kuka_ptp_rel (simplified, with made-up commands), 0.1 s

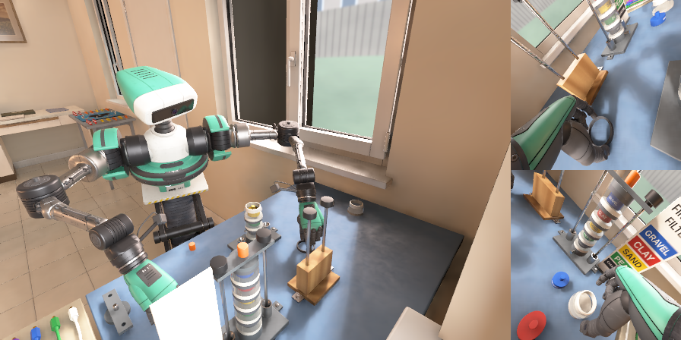R joints 105 32 -88 72 85 -54 5, 702 -85 70, 0 0 -100, 81 59 0, 49, tips 15 3 124, 14 91 125, 6 44 74, -10 40 66, -22 39 60. L joints 108 78 -101 103 81 -44 13, 581 345 14, 0 -1 -100, -96 28 0, 35, tips 15 -11 124, 15 -80 125, 7 -44 68, -10 -40 60, -21 -40 55. Torso joints 125. Base. Camera 1146 -37 583, -85 33 -41, 38 92 -5

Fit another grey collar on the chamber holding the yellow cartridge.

R: GRIP(49.6)
L: PTP_REL {A1 0.03, A2 -0.12, A3 0.04, A4 -0.11, A5 0.05, A6 -0.07, A7 -0.01}
L: GRIP(20.7)
L: SET_middle({middle_x 0.0, middle_y 0.0, middle_z -1.5})
L: SET_ring({ring_x 0.0, ring_y -0.4, ring_z -1.5})
